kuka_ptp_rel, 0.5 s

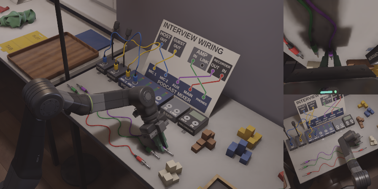R joints 9 31 75 -33 69 -92, 575 -252 17, 3 -52 -85, 100 7 0, 15. Torso joints 129. Base. Camera -89 -744 974, 56 52 -65, 70 -71 4

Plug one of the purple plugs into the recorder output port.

PTP_REL {A1 0.30, A2 -0.80, A3 -2.52, A4 1.87, A5 2.04, A6 -0.66}
GRIP(0.0)
